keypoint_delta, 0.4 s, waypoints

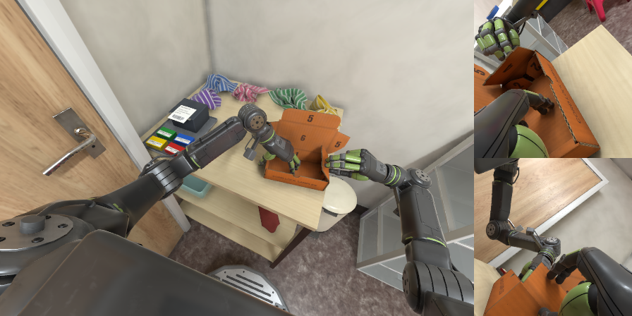R 294 461 331, -81 45 38, -51 -85 -9, 41, tips 14 24 124, 23 79 126, 6 81 125, -10 42 58, -21 41 53. L 139 517 375, 0 99 11, -97 -2 26, 96, tips 15 10 123, 24 -104 125, 6 -104 125, -10 -40 66, -21 -39 59. Base. Camera 1335, 0 78 63, 100 0 0

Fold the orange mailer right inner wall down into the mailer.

R476491497522507503549576512t502520495i500486497m500485497r500500499l500500500 L505512499493495498484505501t500500500i500500500m499489499r500500500l499500500 B500500500
